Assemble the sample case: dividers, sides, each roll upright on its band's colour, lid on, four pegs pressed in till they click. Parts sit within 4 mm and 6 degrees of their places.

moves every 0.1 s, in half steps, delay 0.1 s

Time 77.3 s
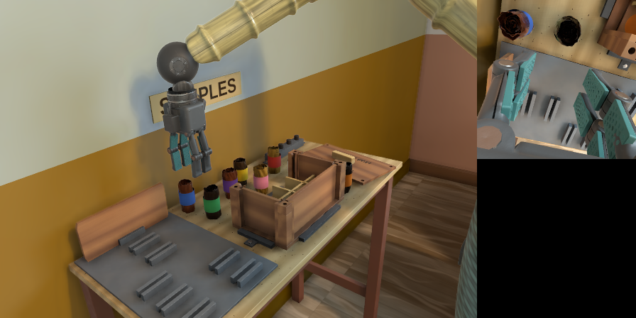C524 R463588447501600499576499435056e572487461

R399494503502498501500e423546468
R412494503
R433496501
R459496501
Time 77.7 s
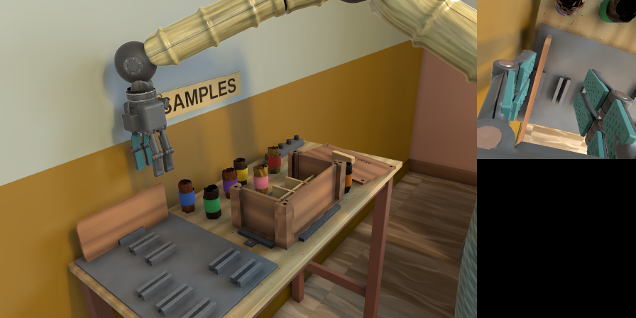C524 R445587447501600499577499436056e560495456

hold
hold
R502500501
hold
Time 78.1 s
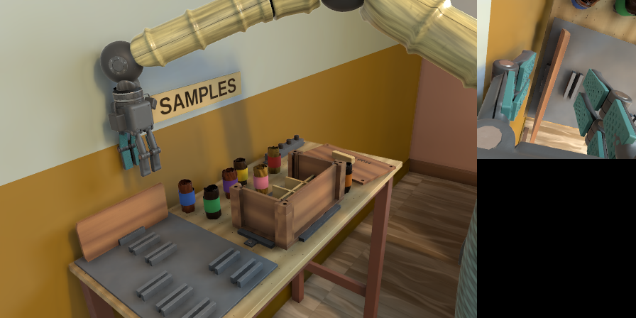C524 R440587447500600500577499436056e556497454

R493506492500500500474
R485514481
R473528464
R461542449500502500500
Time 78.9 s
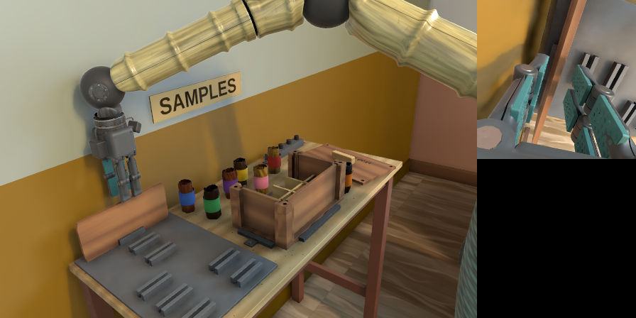C524 R431599435501600500576500435030e545505446

R496534495
R500514497
hold
hold
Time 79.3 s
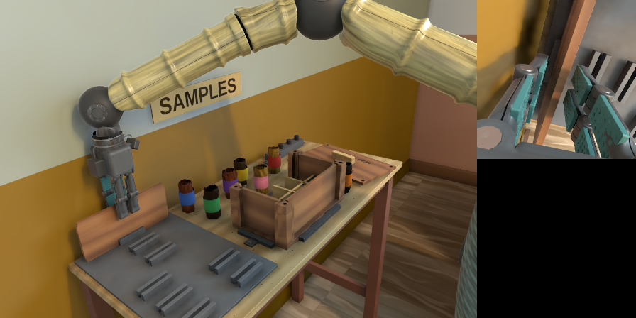C524 R429607434500600500576500435030e542510446

R500500500500500500477
hold
hold
hold
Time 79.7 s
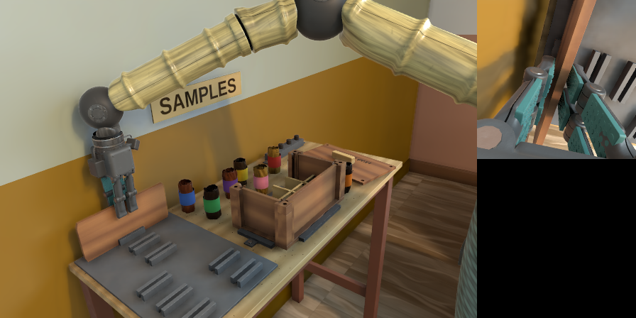C524 R429607434500600500576500435008e542510446

R500496500500500500497
R500478500
R502454501
R509426502
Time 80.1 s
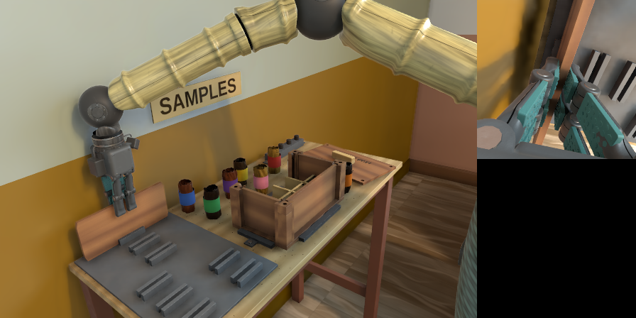C524 R429605434500600500576500435008e543509445

R518410506
R542410515e548442520
R561422522
R582442531
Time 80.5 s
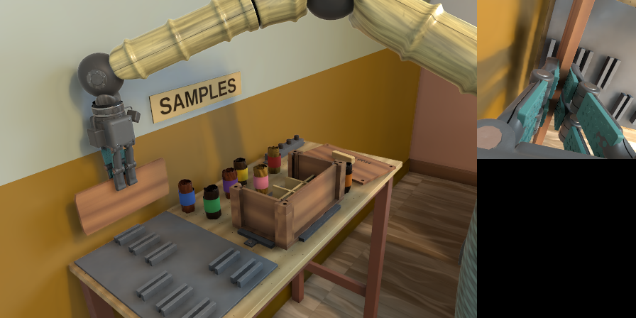C524 R434588435500600500576500435008e549499447

R594462535
R600476537e589452549
R602484538e590460550
R603488537
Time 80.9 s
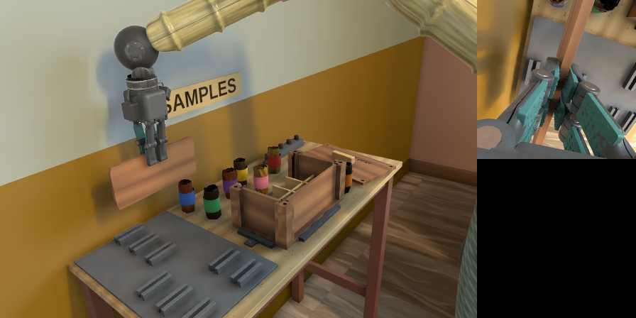C524 R455579443499600501576501435008e572484458

R603488537
R603488537
R605488538e595476538
R605488538
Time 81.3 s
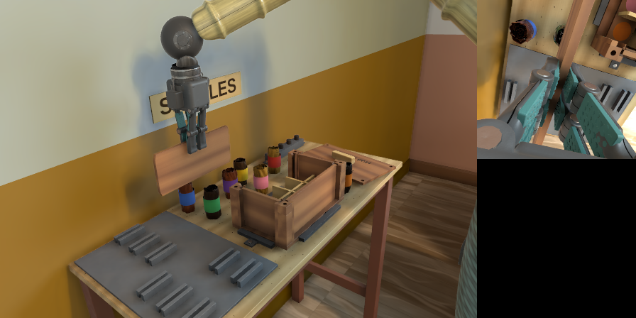C524 R474576450499600500576501435008e587478464

R603488537
R603486537
R602490538e601492530
R600498537
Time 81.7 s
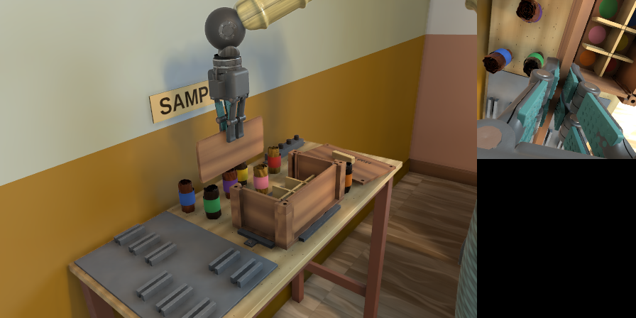C524 R499573459499600500576501435008e614473472

R594510535
R563524523
R530534510
R508526503
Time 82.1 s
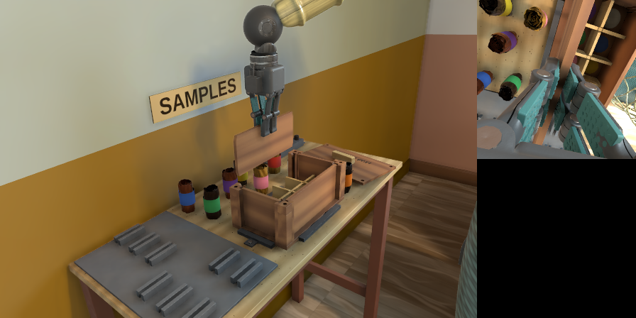C524 R515576465499600500576501435008e627474476

hold
hold
hold
R498510499
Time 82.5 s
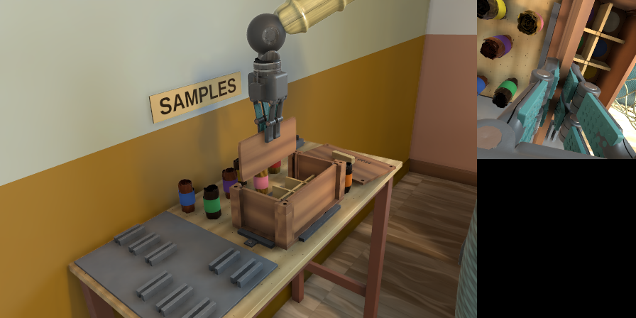C524 R516579466500600500576500435008e626474476

R498520499
R500524497e495510509
R500524497
R500534500
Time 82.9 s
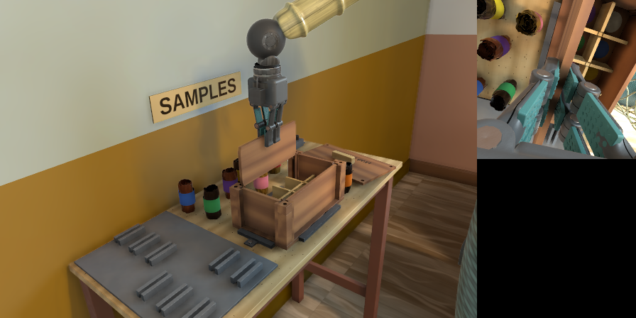C524 R516582466500600500576500435008e625475477

R500546500
R498558499
R501566498
R501564498e478522516
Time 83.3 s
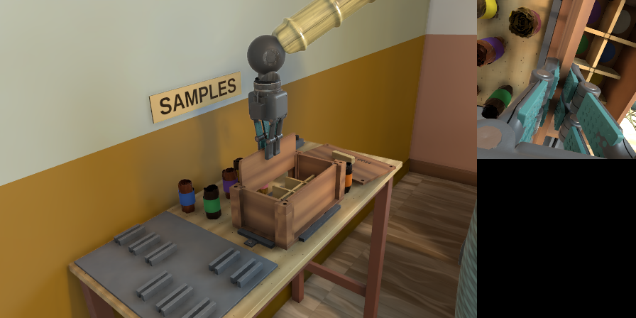C524 R516594466500600500576500435008e620478479

R501556498
R500542500
R500526500
R501512498
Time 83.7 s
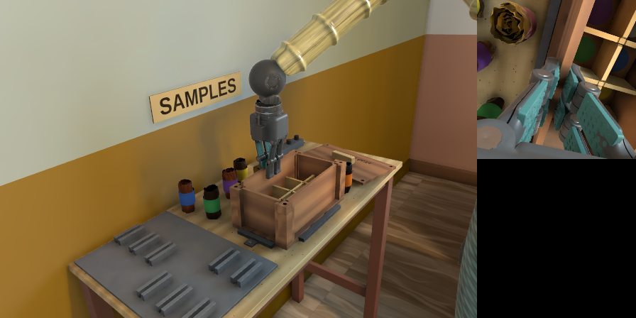C524 R516605466500600500576500435008e616482481

hold
hold
R500500500499500502540
R500500500499500502540
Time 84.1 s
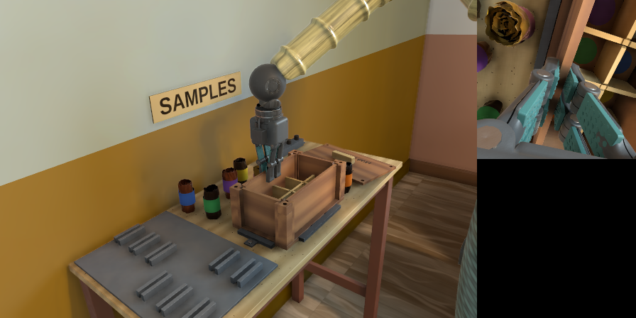C524 R516606466500600500576500435008e615482481

R500500500500500500540
R500498497500500500523
hold
hold
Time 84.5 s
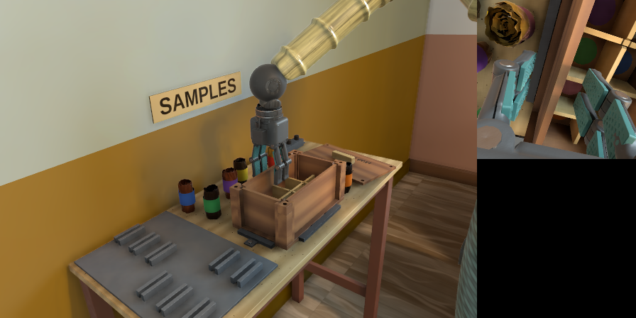C524 R516606466500600500576500435057e616482481

R500490500
R500472500501500498500
R499462502501506498500
R497466500500514500500
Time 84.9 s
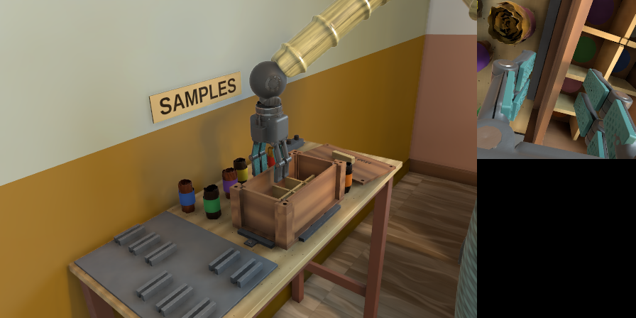C524 R516603466500600500576500435057e617481480

R493476502500524500500e503488490
R491484505500532500500
R487488507500536500500
R484490508500536500500
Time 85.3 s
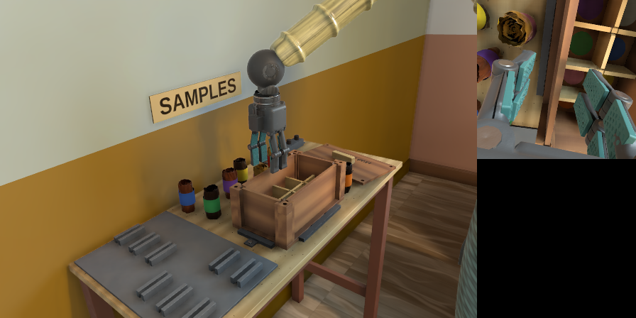C524 R515597467500600500562500421057e617477477

R482492507500536500500
R483494509500536500500
R483496509500536500500
R484496508500534500500e480494487
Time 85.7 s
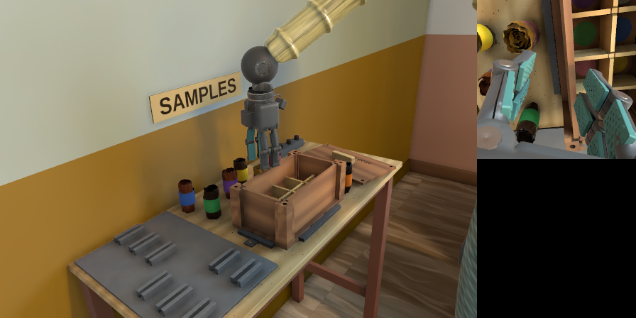C524 R511596468500600500542500409057e613474474

R483496509500534500500
R483498509500536500500
R483498509500536500500
R481496508500536500500
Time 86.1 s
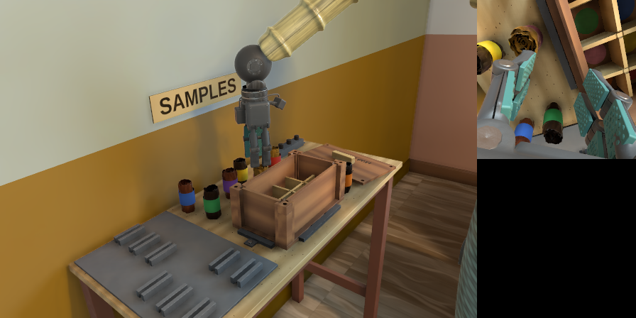C524 R507595470500600500513500401057e608472469

R483498509500536500500
R483500509500536500500
R483500509500536500500e478496486
R483498509500536500500e478496486
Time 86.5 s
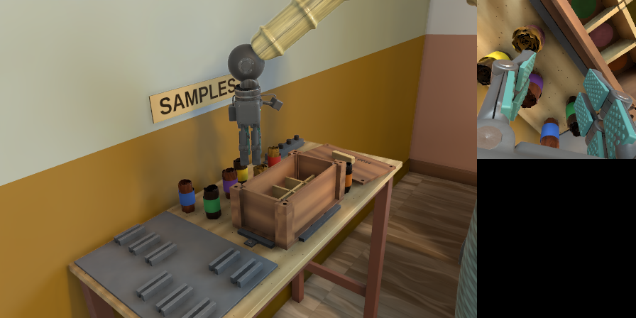C524 R503595473500600500486500401057e603471465

R483498509500536500500e478494483
R483500509502534501500e478494480
R481500508502536501500e478496480
R483498509500536500500
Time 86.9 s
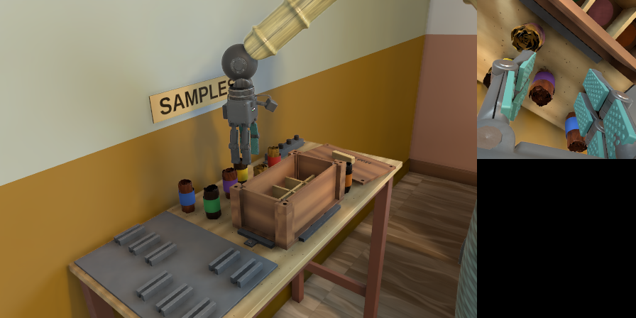C524 R500595474500600500463500407057e599470462

R483498509500536500500
R483500509500536500500
R485500506500526500500
R493500502500512500500
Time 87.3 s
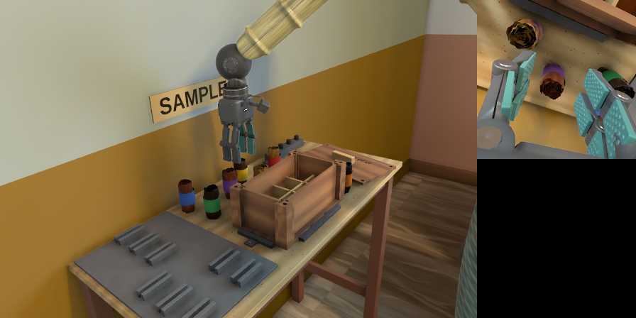C524 R496595477500600499437500422057e593469457

hold
hold
R489512504500500500503
R480526510
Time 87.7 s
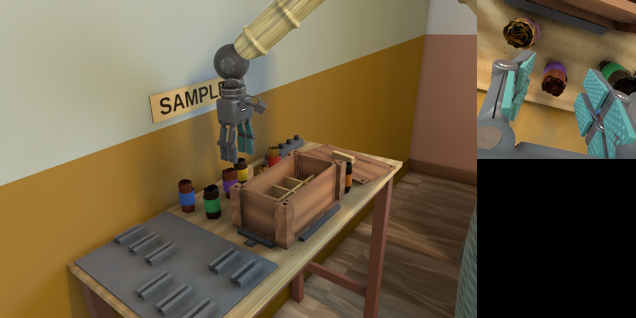C524 R495595477500600499435500424057e592470457

R477546510
R481554508
R489548504
R494536501502500501500e483518509
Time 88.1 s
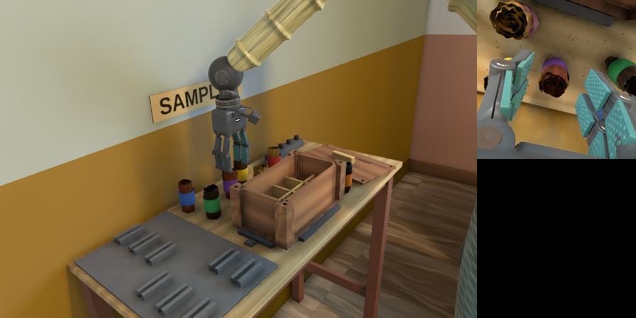C524 R491605479500600499435500424060e585476460

R498520499
hold
R500500500
hold
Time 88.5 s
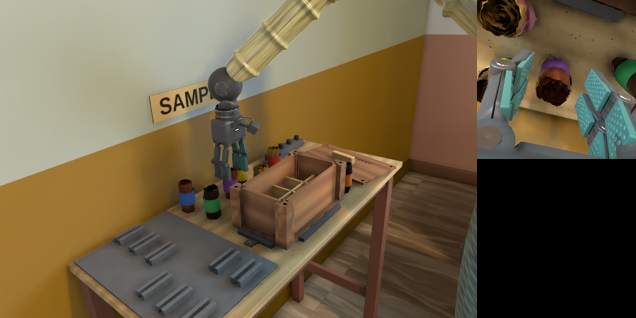C524 R490608479500600500435500424060e584477460

R500500500500500500478
hold
hold
hold
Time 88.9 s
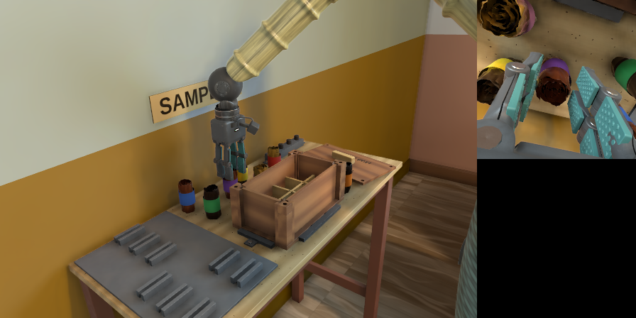C524 R490608479500600500435500424040e584477460

R500500500500500500496
hold
R501496498
R501478498
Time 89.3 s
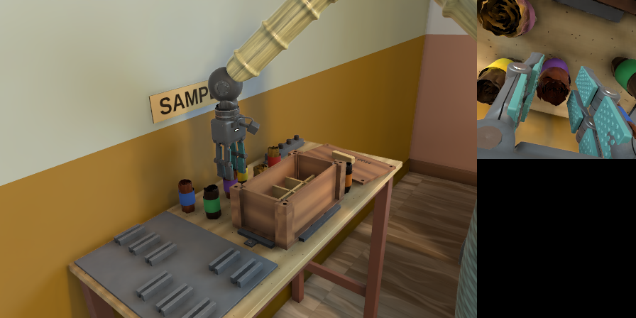C524 R490608479500600500435500424039e584477461

R503452500501500498500
R511424499
R526408495502500497500
R548410494504500498500e564448476
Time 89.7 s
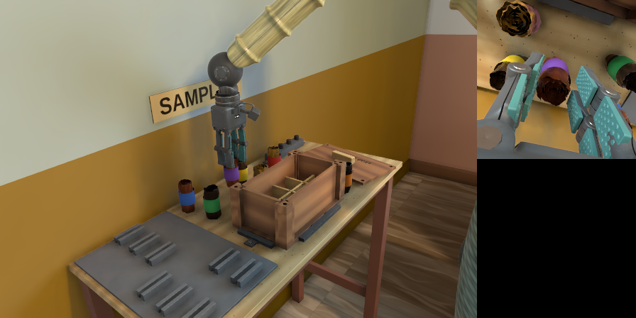C524 R493594479501600501435501424039e590469456

R566420493504500498500e576448480
R586440490502500497500e582450480
R597454489501500496500e583452478
R601466487504500495500e584458479
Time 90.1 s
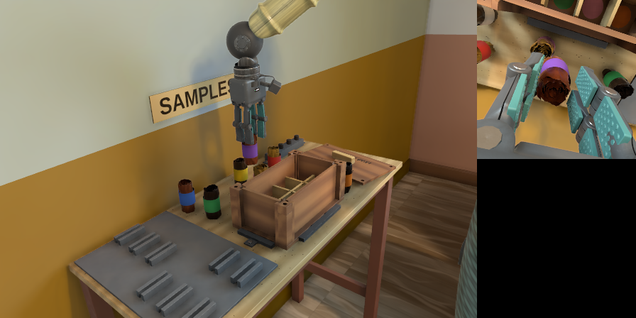C524 R510581477502600503435504424039e608458452

R603472488504500495500e584462479
R603480488
R597488489501500496500
R570506491
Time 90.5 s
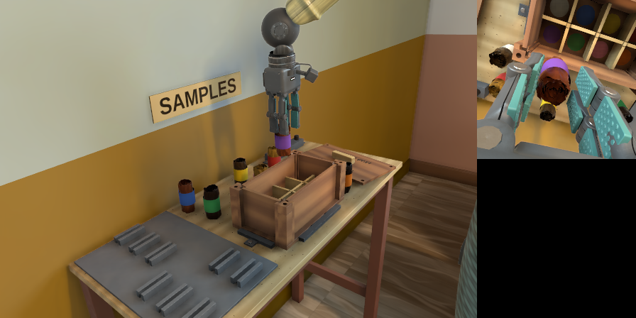C524 R529576475504600505435506424039e622452448

R541522493502500497500
R517520498
hold
hold
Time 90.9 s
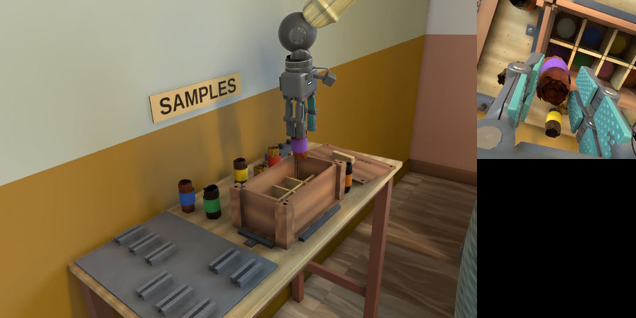C524 R537579474505600506436508424039e628450446

R500500500
hold
hold
R500514500
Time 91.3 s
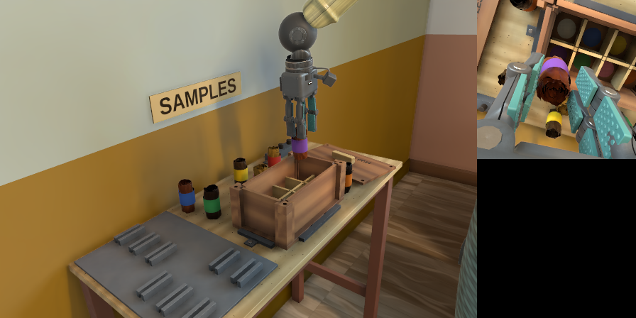C524 R537579474505600506435508424039e628450446

R499532502499500502500
R497546500e480518523
R497552500
R498554499
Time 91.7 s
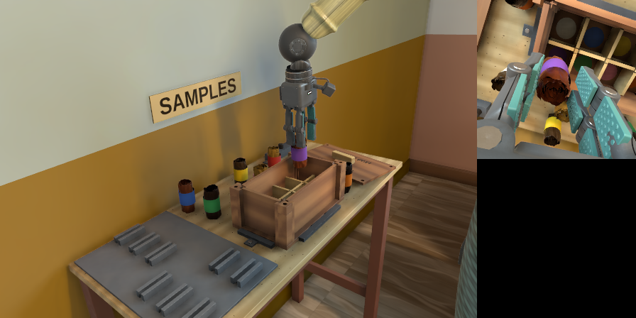C524 R537588474505600506435508424039e623453450

R497550498
R500544497
R501536498
R501528498
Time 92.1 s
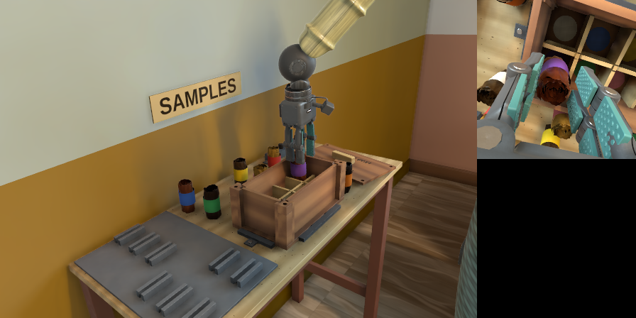C524 R537598474505600506435508424039e617455451

R500522500
R500520500
R502520501
R500512500
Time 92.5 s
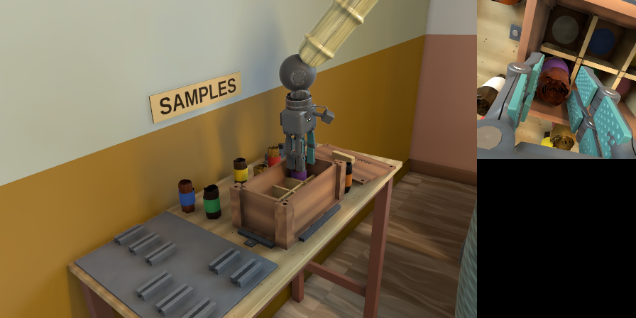C524 R537603474505600506435507424039e613457452

R500504500
hold
hold
R500500500498500499510
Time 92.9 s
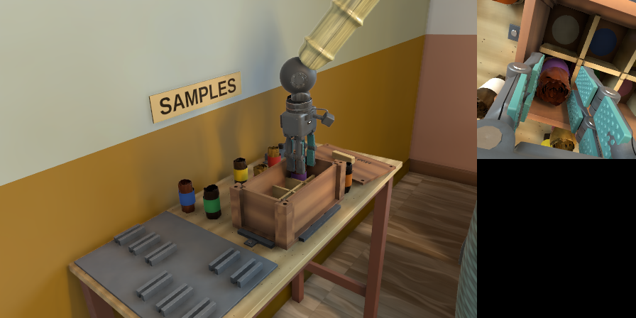C524 R537604474504600506435507424039e613457452

R500500500500500500505
hold
hold
hold
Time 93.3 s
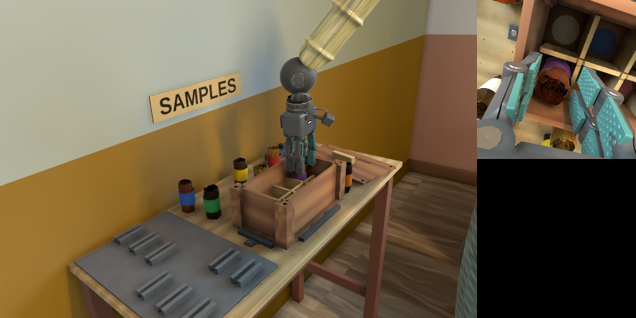C524 R537604474504600506435507424044e613457453

hold
R500490500e509500505
R498470499e523494500
R499454504500502500500
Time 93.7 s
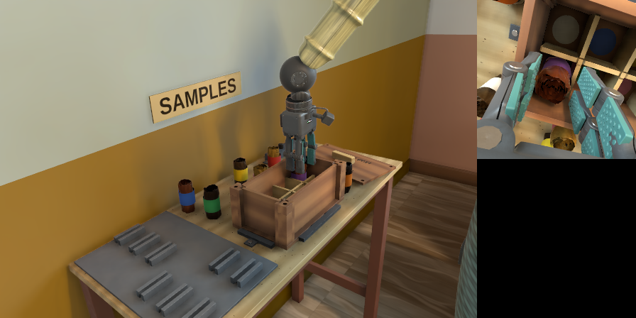C524 R537601475505600506435507424044e615456453

R502450514499506502500
R505460539496512502500
R509480570496518502500
R510498591495522504500e527526544
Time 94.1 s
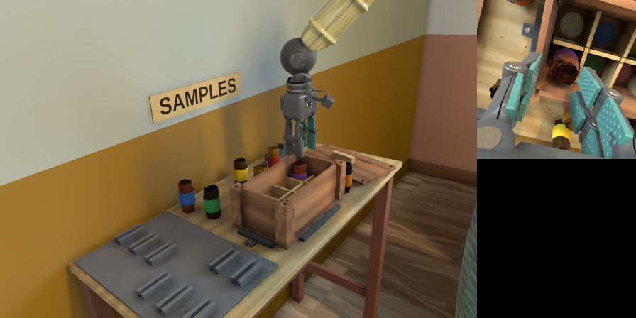C524 R538593483503600504429505429044e623456455

R511510594495522504500e524532551
R510510581496520505500e517528543
R508508562499516504500e511520529
R505504536500510503500
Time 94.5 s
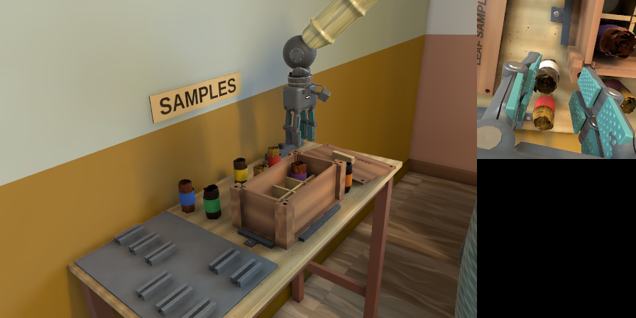C524 R540595500500600500420500440044e627462464

R502502514
hold
hold
hold
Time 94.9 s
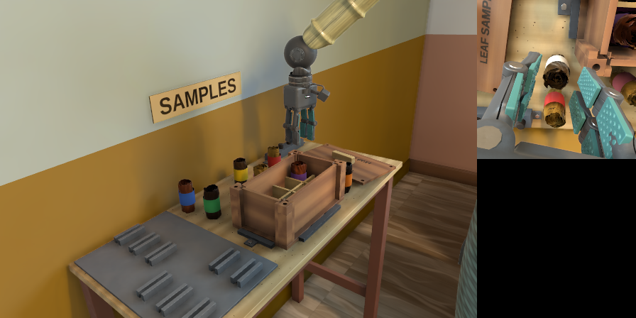C524 R540595502500600500419500442044e627463465

hold
R485504513500500500514
R470514525
R473538522
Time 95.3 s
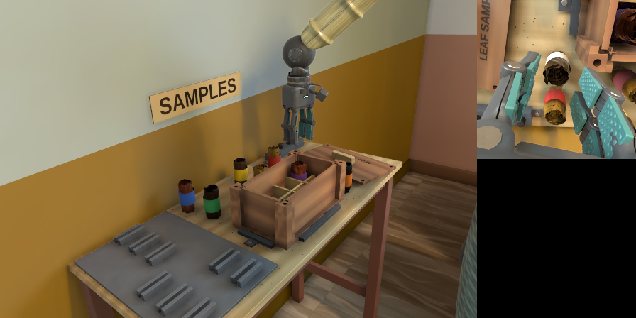C524 R538595504500600500419500442054e626464465

R485558513
R495558504
R497546500
R501524498
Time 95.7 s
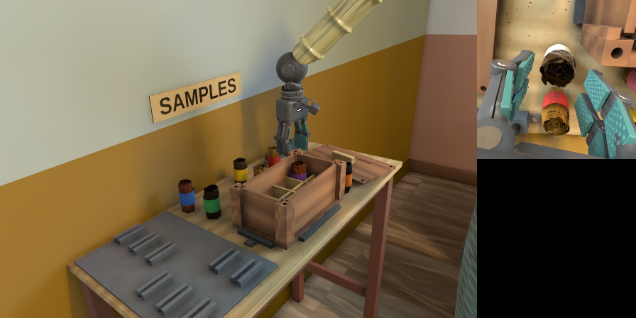C524 R535607507500600500419500442058e618469470

R501508498
hold
hold
R498500499500500500479
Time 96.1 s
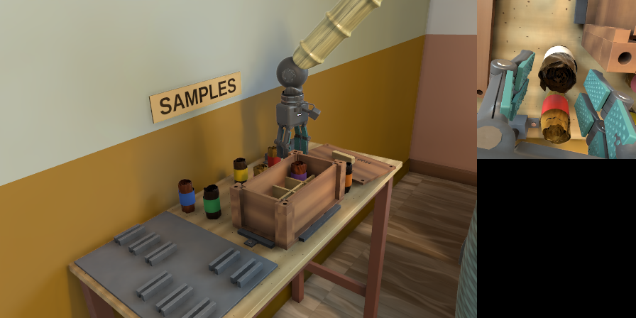C524 R535609507500600500419500442058e617470470

hold
hold
hold
R500496500500500500496e506502502
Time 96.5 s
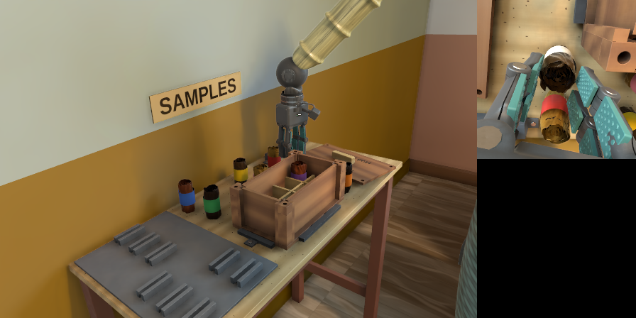C524 R535609507500600500419500442040e617470470

R500478500e514494498
R501456498501498498500e520484490
R501432498501494498500
R501414498502492497500
